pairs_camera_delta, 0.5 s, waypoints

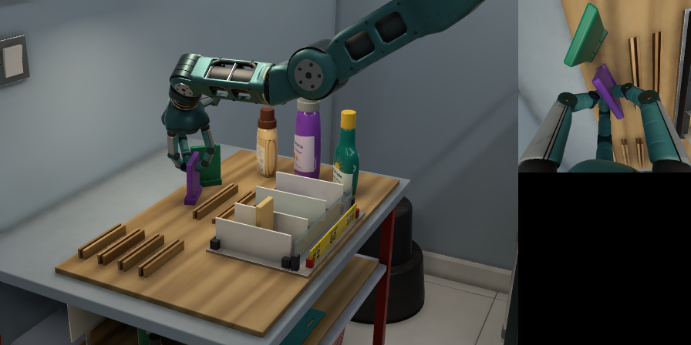R -149 -17 1521, 2 86 51, 35 47 -81, 4, tips 0 -6 149, 17 10 152, -5 3 151. Base. Camera 1519, 0 -92 -38

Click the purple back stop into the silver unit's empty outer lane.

position x=+6 y=-17 z=-9 rotation rx=-0.3 ry=+0.1 rz=-0.2 grip=+26 thumb thumb_x=+0 thumb_y=+24 thumb_z=-18 index index_x=-36 index_y=-21 index_z=-29 middle middle_x=+33 middle_y=-19 middle_z=-33 | base forward=+0 left=+0 turn_left=+0.0
